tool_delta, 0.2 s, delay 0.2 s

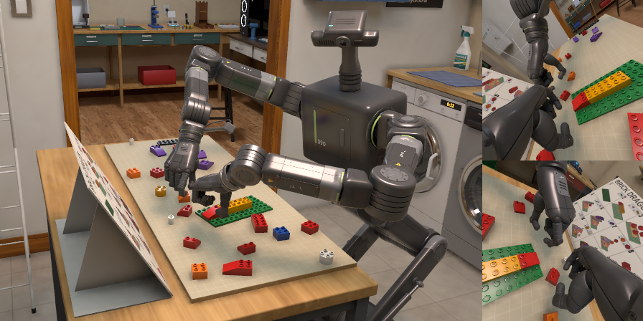R -120 576 1260, 0 100 1, -26 1 -97, 15, tips 17 26 106, 17 69 107, 6 43 74, -10 40 66, -21 39 60. L -50 583 1174, -13 98 14, 69 19 -70, 17, tips 17 -25 106, 17 -70 109, 6 -43 74, -10 -40 66, -21 -39 60. Base. Camera 642, 1 35 94, 100 -4 0

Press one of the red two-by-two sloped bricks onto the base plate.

R505515509499501500499t500500500i500500501m500500500r500500500l500500500 L425554483483495462499t500500500i500500500m500500500l500500500 B500500500
